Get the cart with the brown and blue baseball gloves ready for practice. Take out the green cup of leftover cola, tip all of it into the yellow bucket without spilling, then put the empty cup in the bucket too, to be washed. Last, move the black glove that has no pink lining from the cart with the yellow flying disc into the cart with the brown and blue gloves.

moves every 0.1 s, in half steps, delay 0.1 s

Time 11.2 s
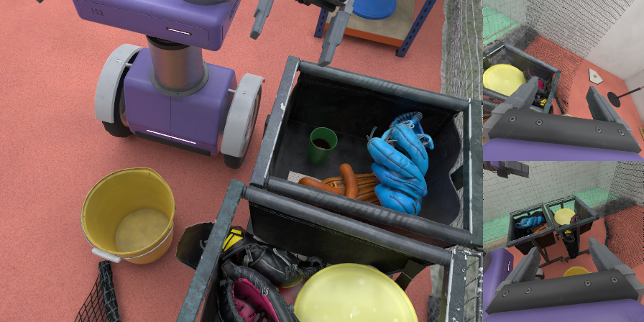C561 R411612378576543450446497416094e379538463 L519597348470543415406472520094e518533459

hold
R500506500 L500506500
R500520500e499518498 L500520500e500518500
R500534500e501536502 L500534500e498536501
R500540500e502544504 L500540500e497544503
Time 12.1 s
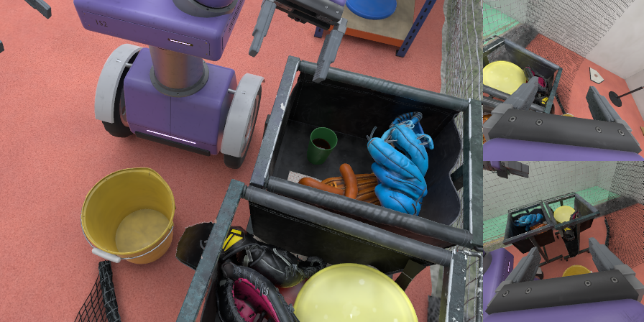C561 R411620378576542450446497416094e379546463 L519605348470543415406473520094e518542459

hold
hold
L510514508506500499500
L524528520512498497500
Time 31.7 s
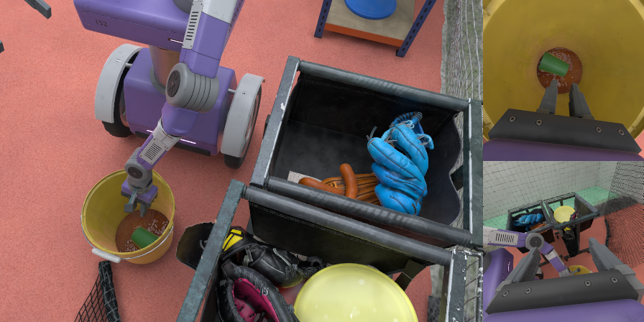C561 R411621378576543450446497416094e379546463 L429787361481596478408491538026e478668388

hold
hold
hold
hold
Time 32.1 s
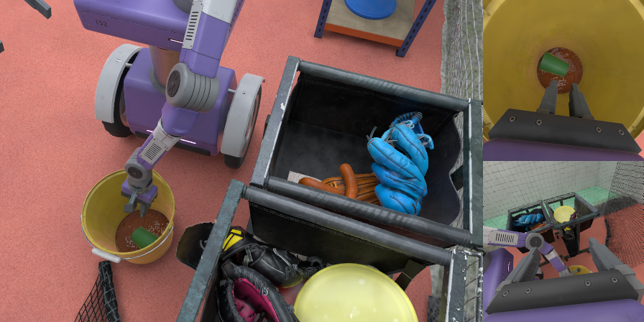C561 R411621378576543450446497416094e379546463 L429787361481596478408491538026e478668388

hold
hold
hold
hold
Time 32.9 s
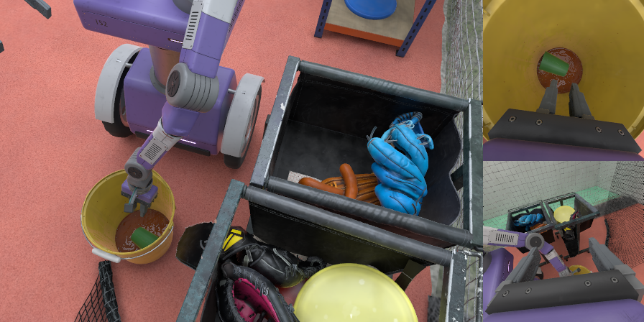C561 R411621378576543450446497416094e379546463 L429787361481596478408491538026e478668388

hold
hold
hold
hold
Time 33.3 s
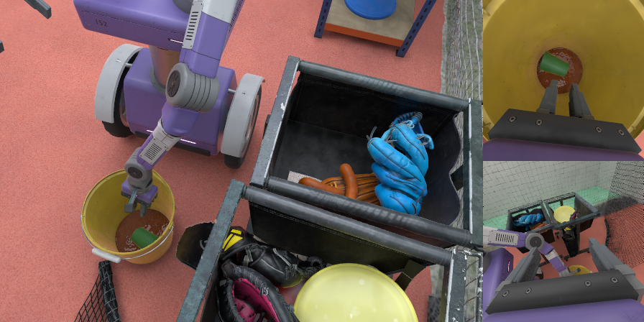C561 R411621378576543450446497416094e379546463 L429787361481596478408491538026e478668388

hold
hold
L498482501
L498460501499502503500
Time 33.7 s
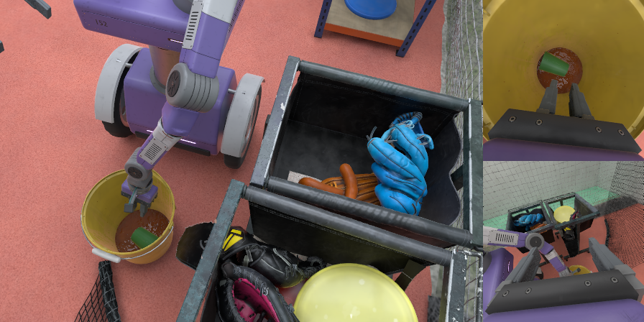C561 R411621378576543450446497416094e379546463 L429787361481596478408491538026e478668388

L500436500497504503500
L503420501495508502500
L506414499483524506500
L506416499472542511500
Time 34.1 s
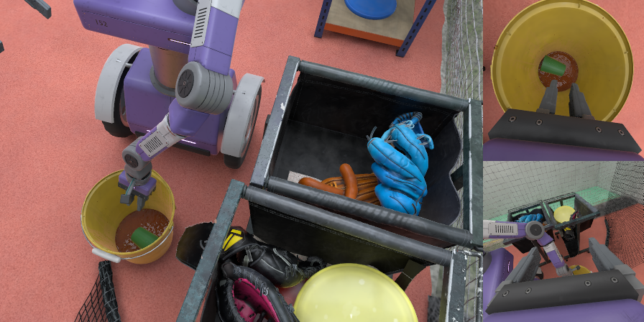C561 R410621378576542450446497416094e379546462 L429769361476594474412491547026e489655378

L504430500465550514500
L504442500463552515500
L505450502463554515500
L508452503463554515500
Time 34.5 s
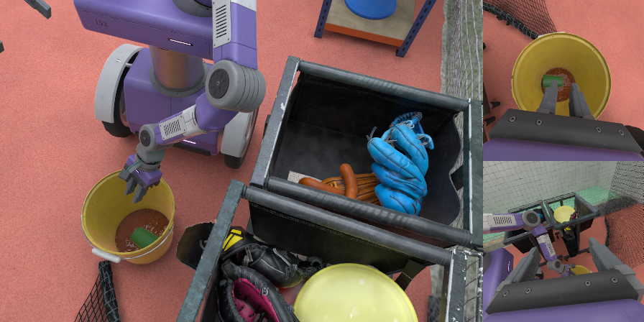C561 R411621378576543450446497416094e379546462 L430756361455582463437500577026e505651376

L512452503459554512500
L517450503458552508500
L528446503454548501500
L541440499451542494500
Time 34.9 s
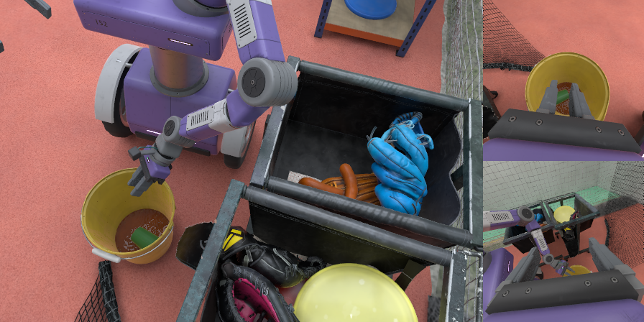C561 R411621378576543450446497416094e379546462 L433746362438568461465520592026e518651379

L561438494449528484500
L576438489448512473500
L583444484451494465500
L588450480454478462500
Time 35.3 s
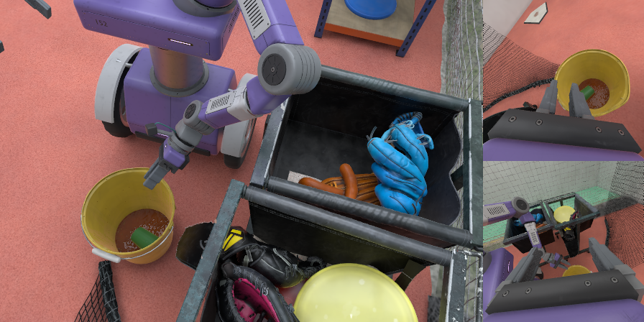C561 R411621378576543450446497416094e379546462 L447732360441561447487557581026e527640378

L590456481457470458500e488488492
L588460482459466457503e482508495
L577462480460468455500e473520495
L567464483461470452505
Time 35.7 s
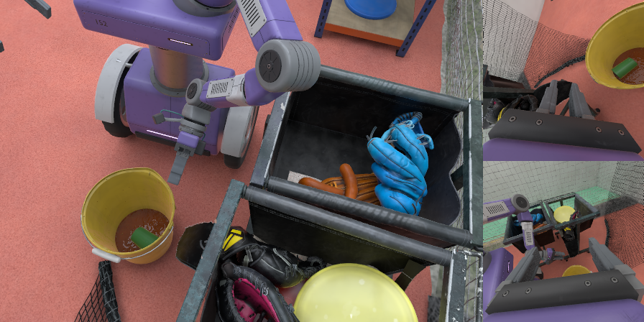C561 R411621378576543450446497416094e379546462 L467722356477551417496584554028e524637377

L550466484462474449500
L537472485464478450505
L517482490475484459500
L504492494484490470500
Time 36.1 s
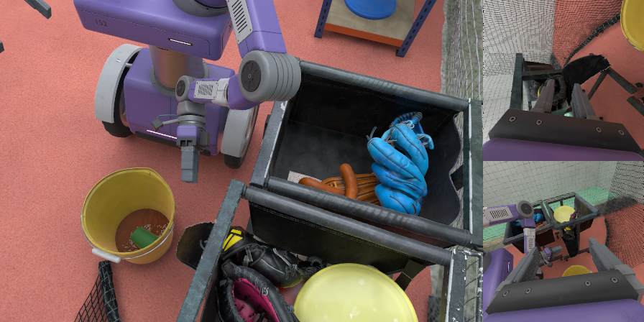C561 R411621378576543450446497416094e379546462 L475716353503534406517592534036e517643376

L498494495488494475500
L494498496489496476500e485528507
L493498494490498478504e552568542
L503492477485494467500e566576553
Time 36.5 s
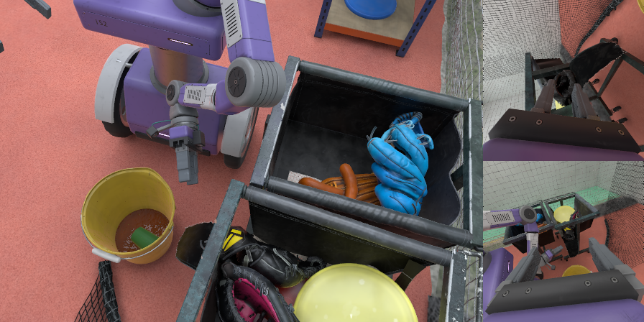C561 R410621378576543450446497416094e379546462 L474715352512525404533590527040e511648376

L518486457478492453500e538560544
L527492444483496462500e523524522
L542500437492498482500e529492506
L542502443
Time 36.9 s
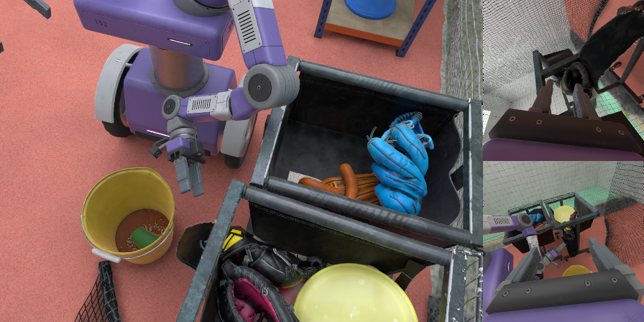C561 R411621378576543450446497416094e379546462 L480713341521509403556581519040e523659385

L533504461
L517502479
hold
hold
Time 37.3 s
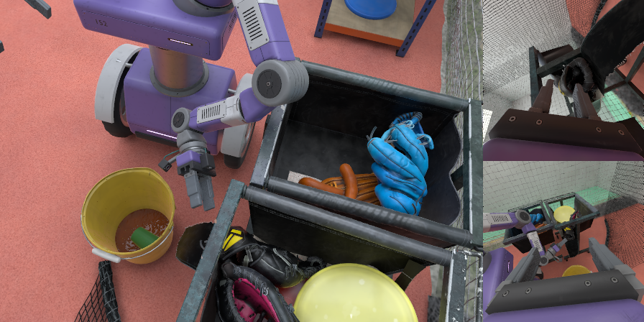C561 R411621378576543450446497416094e379546462 L484714335521508403556581519040e525656385

L500500500
hold
hold
hold
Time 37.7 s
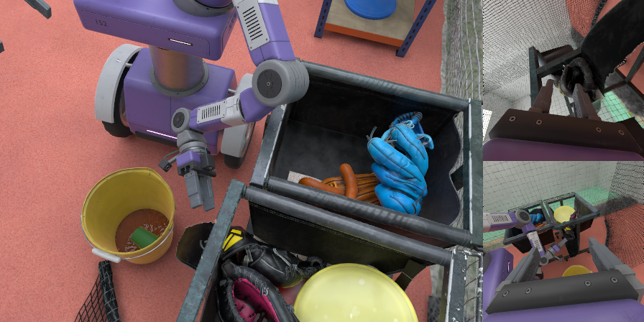C561 R411621378576543450446497416094e379546462 L484714335521509403556581519040e525656385

hold
hold
hold
hold
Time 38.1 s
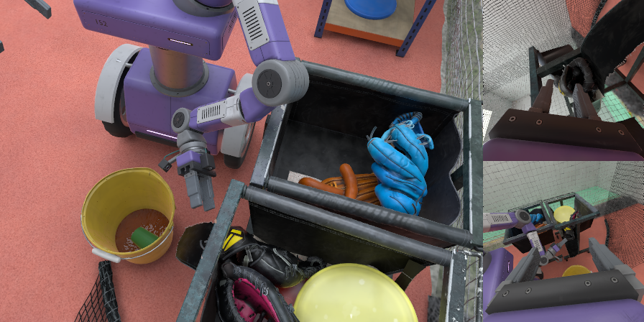C561 R411621378576543450446497416094e379546462 L484714335521509403556581519040e525656385

hold
hold
hold
hold
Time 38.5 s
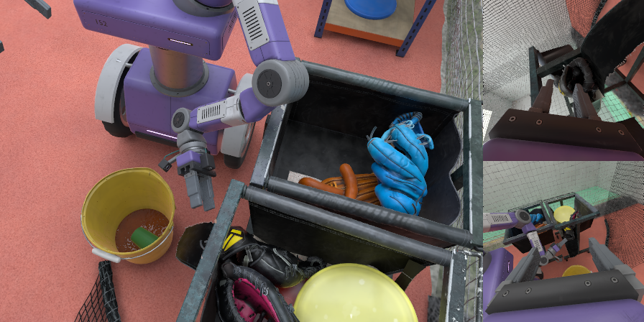C561 R411621378576543450446497416094e379546462 L484714335521509403556581519040e525656385

hold
hold
hold
hold
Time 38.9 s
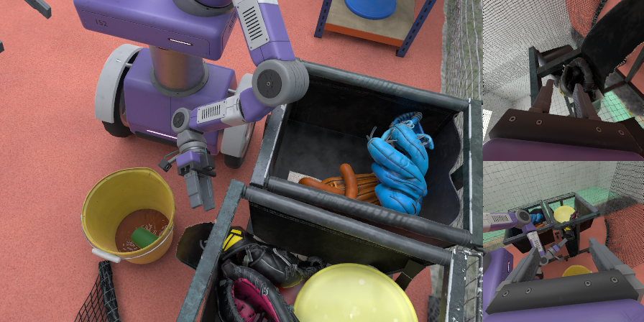C561 R411621378576543450446497416094e379546462 L484714335521509403556581519040e525656385

hold
hold
hold
hold
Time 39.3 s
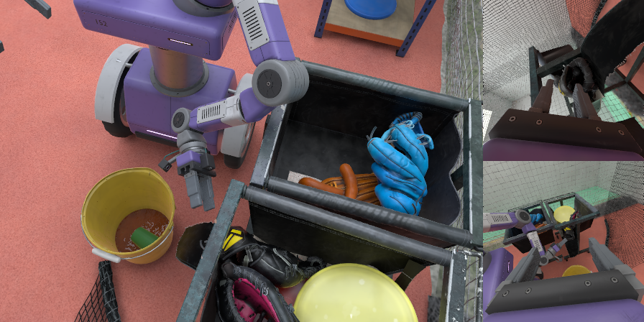C561 R411621378576543450446497416094e379546462 L484714335521509403556581519040e525656385

hold
hold
hold
hold
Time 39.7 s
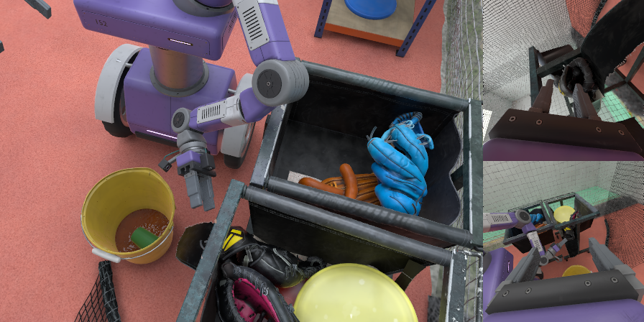C561 R411621378576543450446497416094e379546462 L484714335521509403556581519040e525656385

hold
hold
hold
hold
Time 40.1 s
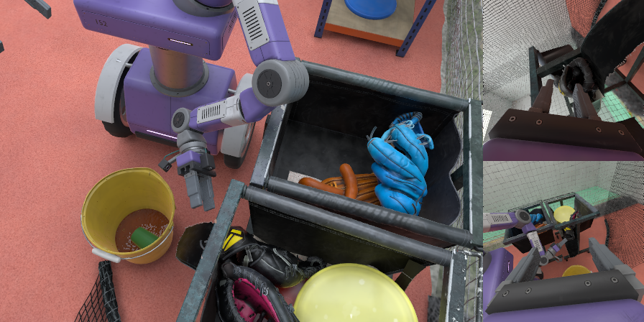C561 R411621378576543450446497416094e379546462 L484714335521509403556581519040e525656385

hold
hold
hold
L507498486502502499500
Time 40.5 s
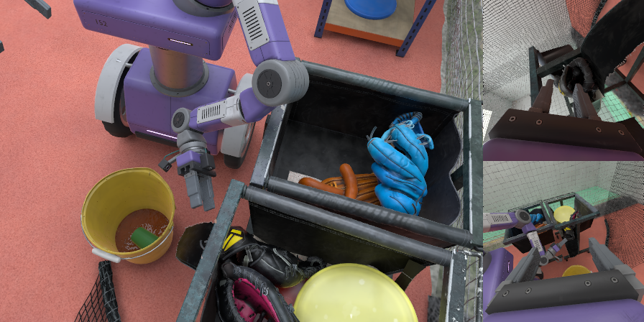C561 R411621378576543450446497416094e379546462 L484714335521509403556581519040e525656385

L513496470
L518492457502502499500
L520494451504502500500
L517496455
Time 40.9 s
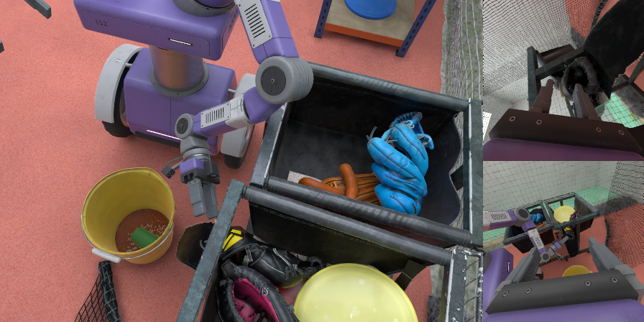C561 R411621378576543450446497416094e379546462 L487713328519510402556580519040e527653384

L511500462
L507502466
L506502469
L506502471
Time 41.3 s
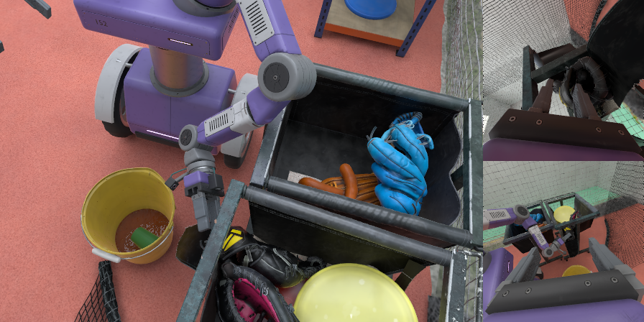C561 R411621378576543450446497416094e379546462 L490713319519511402556580520040e528650382

L506502471
L504504470
L505504472
L504504474
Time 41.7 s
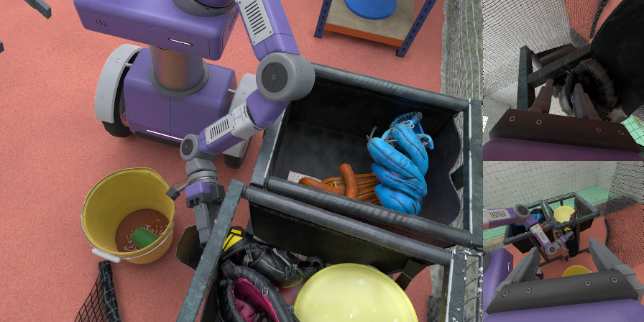C561 R411621378576543450446497416094e379546462 L491713314519511402556580520040e527649382

L503502479
L501500488
hold
L500500500
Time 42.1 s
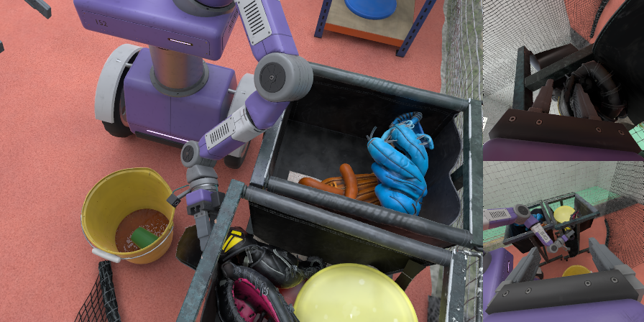C561 R411621378576543450446497416094e379546462 L492714310519511402556580520040e526649381

L500500500500500500460
hold
hold
hold
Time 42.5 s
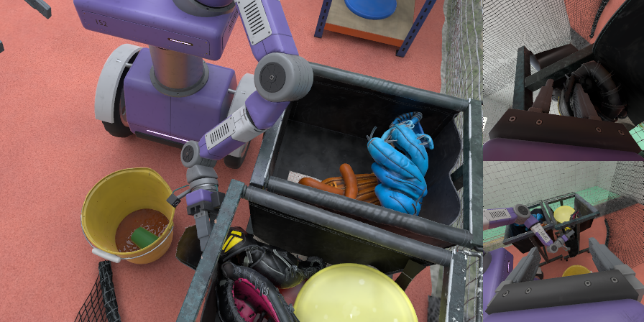C561 R411621378576543450446497416094e379546462 L492714310519511402556580520039e526649381

hold
hold
hold
L500496500499502494500
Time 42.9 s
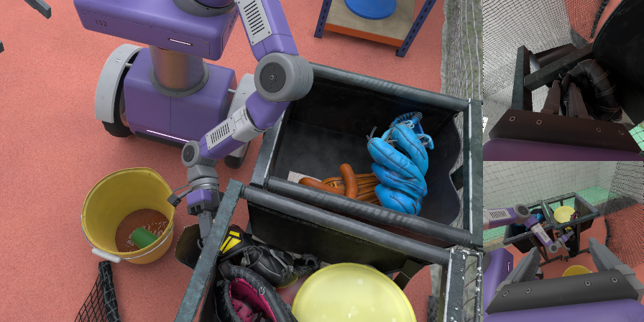C561 R411621378576543450446497416094e379546462 L492714310519511402556580520018e526649381

L500490500499504487500
L498486501496506482500
L498486501496506477500
L498486501496506477500
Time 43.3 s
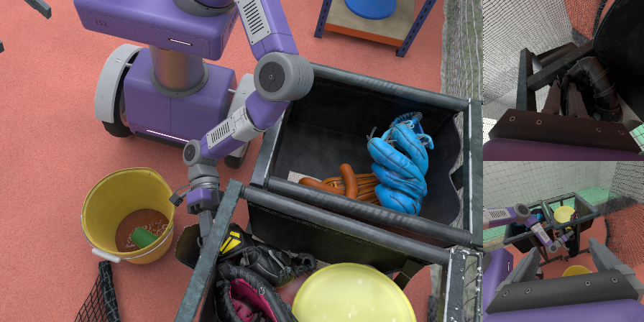C561 R411621378576543450446497416094e379546462 L491712310516508402565574517017e525647380

L499484503495506478500
L499484503495508478500
L500486500496506482500
L499490498497504488500
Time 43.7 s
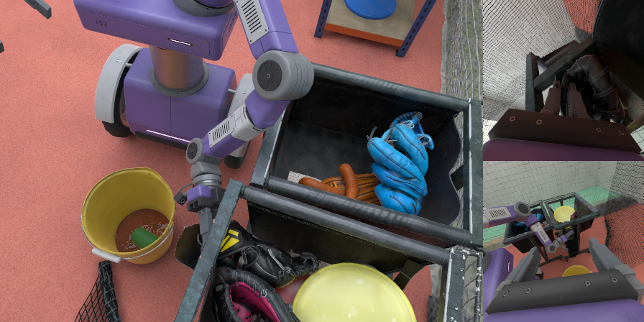C561 R411621378576543450446497416094e379546462 L491710311513505401574566513017e525646379

hold
hold
hold
hold
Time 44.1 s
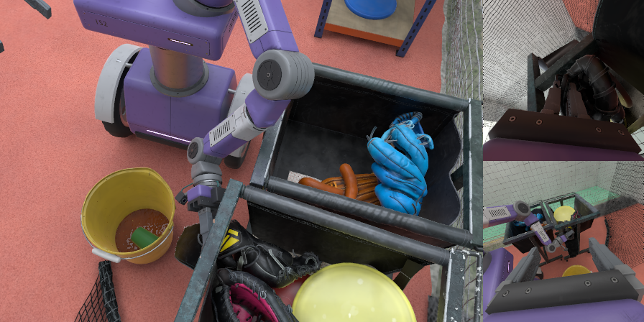C561 R411621378576543450446497416094e379546462 L491709311512504401575565512017e525645379

hold
hold
hold
hold
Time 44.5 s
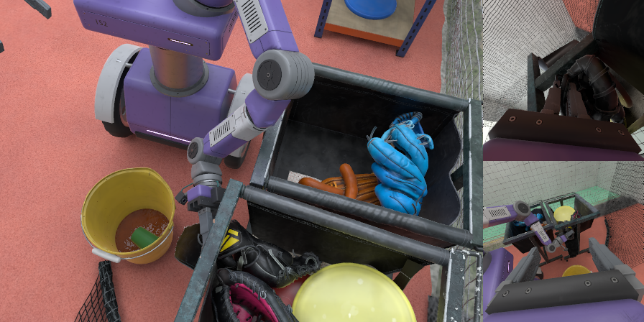C561 R411621378576543450446497416094e379546462 L491709311512504401575565512017e525645379

hold
hold
hold
hold
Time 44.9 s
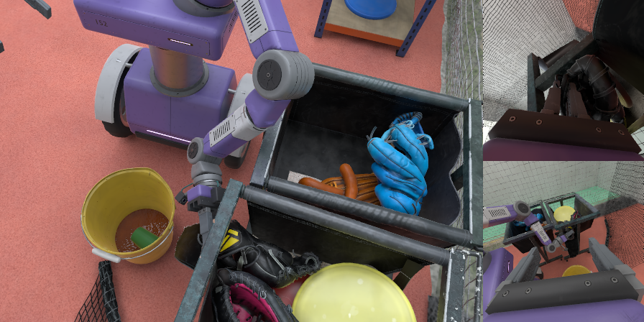C561 R411621378576543450446497416094e379546462 L491709311512504401575565512017e525645379

hold
hold
hold
hold
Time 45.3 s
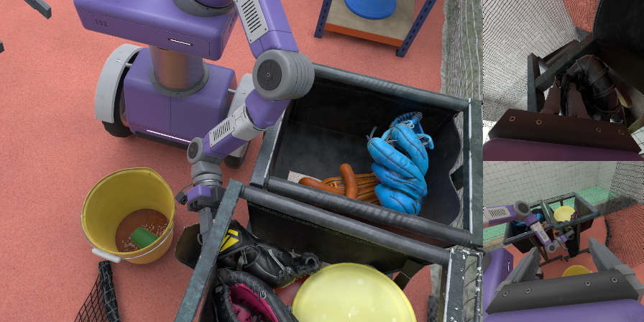C561 R411621378576543450446497416094e379546462 L491709311512504401575565512017e525645379

hold
hold
hold
hold
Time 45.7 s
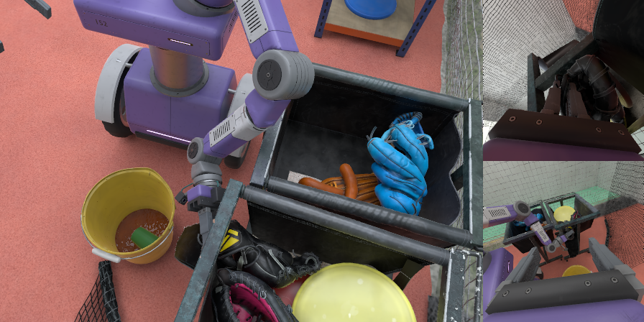C561 R411621378576543450446497416094e379546462 L491709311512504401575565512017e525645379

hold
hold
hold
hold
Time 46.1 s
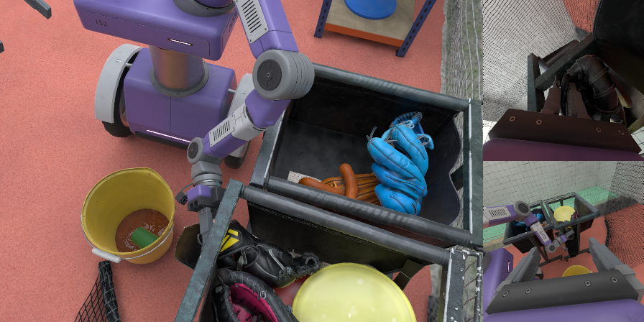C561 R411621378576543450446497416094e379546462 L491709311512504401575565512017e525645379

hold
hold
hold
hold
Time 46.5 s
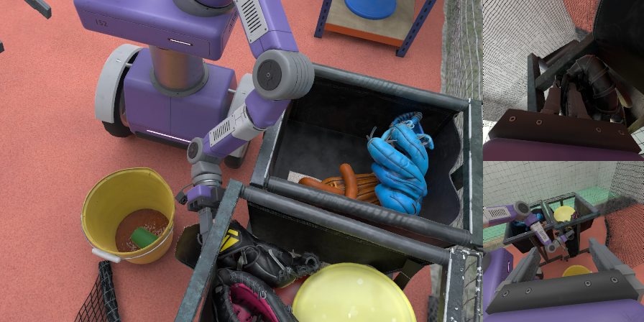C561 R411621378576543450446497416094e379546462 L491709311512504401575565512017e525645379

hold
hold
hold
hold
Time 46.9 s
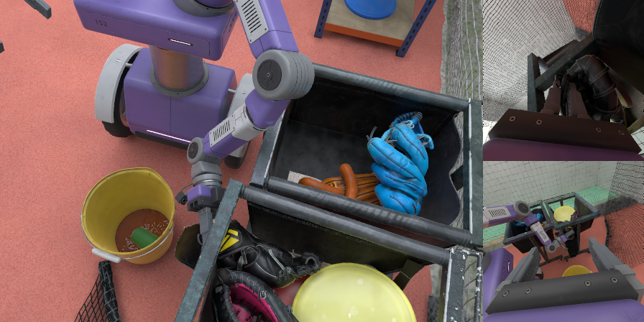C561 R411621378576543450446497416094e379546462 L491709311512504401575565512017e525645379

hold
hold
L485494511497504499500
L470492525496508502500
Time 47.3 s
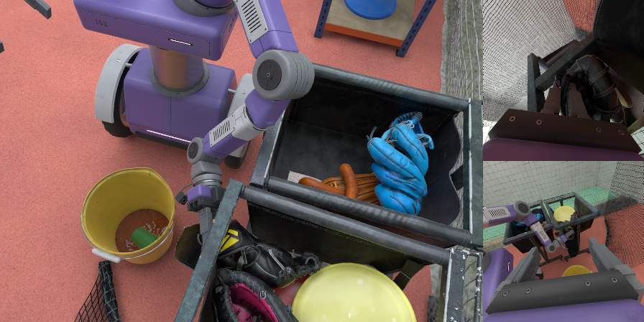C561 R411621378576543450446497416094e379546462 L490709312512504401575565511017e525645379

L458492537496510502500
L451490542497510503500
L447486544499512503500
L446484545499512503500
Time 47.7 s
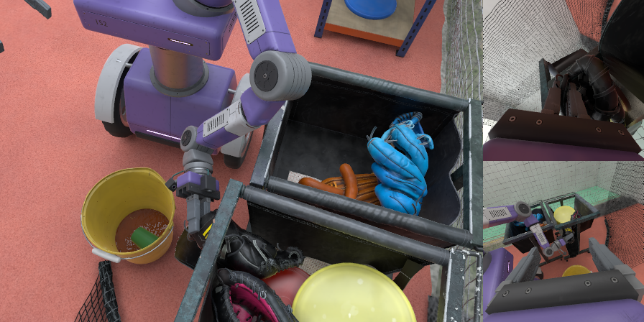C561 R411621378576543450446497416094e379546462 L480707320504504400573568505017e523645378

L447484542497514503500
L444484541498514505500
L440480543500514504500e488504497
L435476545502516504500e485502496
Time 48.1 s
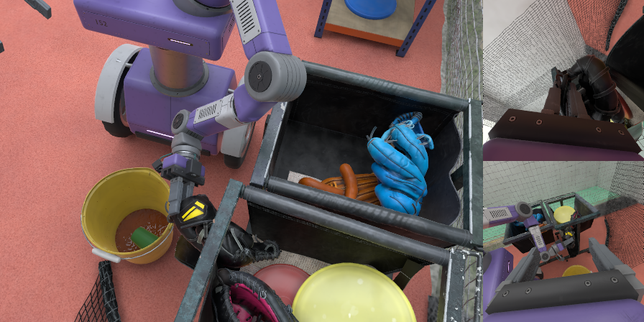C561 R411621378576543450446497416094e379546462 L469705328495504400570572500017e521645378

L429472546502518505500e478492490
L420466545506520508500e473486488
L411460545512524508500
L404452540518526510500
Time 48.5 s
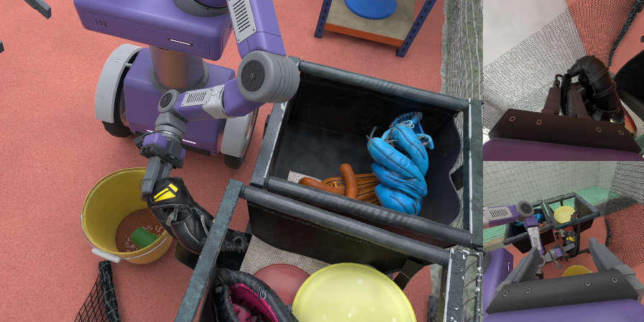C561 R411621378576543450446497416094e379546462 L451697339478511403563577495017e516642375

L407444527526528510500
L414442515534528507500
L432438505537528505500
L450436501541526503500
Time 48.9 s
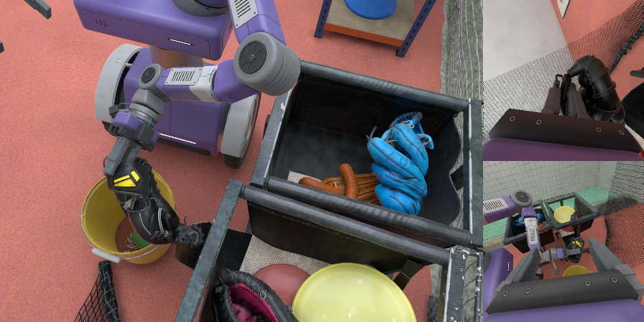C561 R411621378576543450446497416094e379546462 L434687343460530413557582502017e515631372

L471432500542524501500
L486428504542524501500
L502420510541522503500
L516410517541520503500
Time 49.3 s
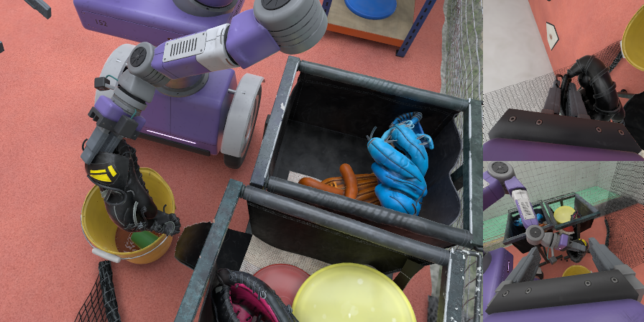C561 R411621378576543450446497416094e379546462 L428673344444554437556581520017e522605375

L536400525539516504500
L549394535536514506500
L562396540531510506500
L569400541527506505500
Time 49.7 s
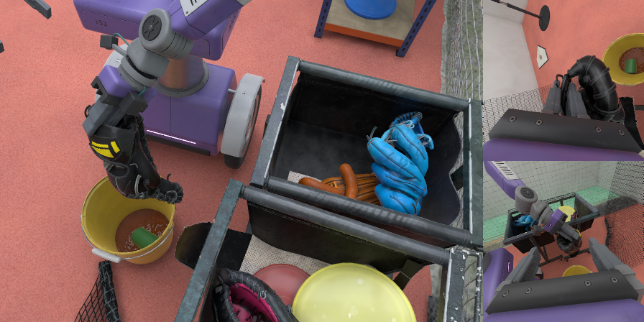C561 R411621378576543450446497416094e379546462 L435652351435566462555575537017e529572393

L576404540522502505500
L583408541518500505500
L592418542514498502500
L598426541512496501500
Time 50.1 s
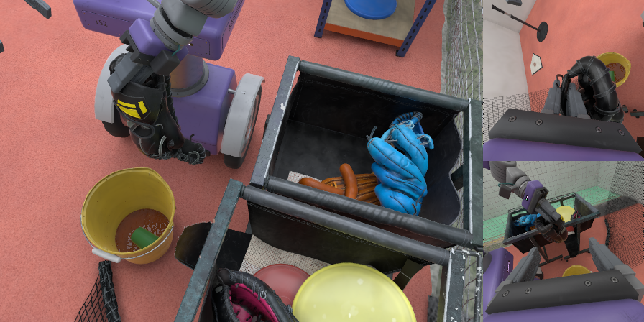C561 R411621378576543450446497416094e379546462 L454630362432569476553570549016e523545430

L603436539508492499500
L610446538505490498500
L618460536503490497500
L624474536502490495500
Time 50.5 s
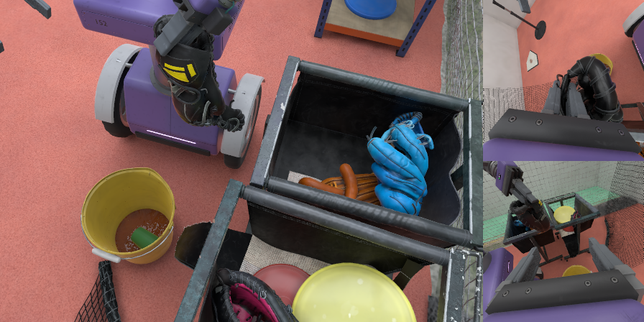C561 R411621378576543450446497416094e379546462 L473620370433570476550567555016e513540447

L628490534503490492500
L628504534504488494500
L627520532504488494500
L626534530504488494500
